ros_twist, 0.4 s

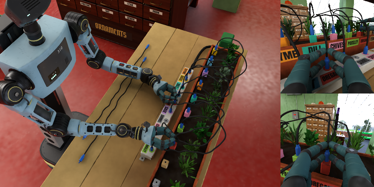R 696 -36 161, 98 21 6, 21 -97 10, 2, tips 18 -7 131, 19 11 131, -19 10 130, -19 -12 129. L 607 235 70, 91 -41 5, -40 -91 -7, 1, tips 18 7 132, 19 -10 132, -19 -12 131, -19 11 131. Base. Camera 796 -556 1202, -26 53 -81, 90 44 0

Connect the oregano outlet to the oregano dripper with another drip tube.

right_twist: {linear: {x: -0.001, y: -0.002, z: 0.019}, angular: {x: 0.00, y: 0.00, z: 0.00}}
right_gripper: {position: 0.000}
right_thumb: {thumb_x: 0.000, thumb_y: -0.003, thumb_z: 0.005}
right_index: {index_x: 0.000, index_y: 0.004, index_z: 0.006}
right_middle: {middle_x: 0.000, middle_y: 0.004, middle_z: 0.006}
right_ring: {ring_x: 0.000, ring_y: -0.004, ring_z: 0.006}
left_twist: {linear: {x: 0.000, y: 0.000, z: 0.016}, angular: {x: 0.00, y: 0.00, z: 0.00}}
left_gripper: {position: 0.000}
left_thumb: {thumb_x: 0.000, thumb_y: 0.003, thumb_z: 0.001}
left_index: {index_x: 0.000, index_y: -0.004, index_z: 0.004}
left_middle: {middle_x: 0.000, middle_y: -0.004, middle_z: 0.004}
left_ring: {ring_x: 0.000, ring_y: 0.002, ring_z: 0.003}
cmd_vel: {linear: {x: 0.000, y: 0.000}, angular: {z: 0.000}}
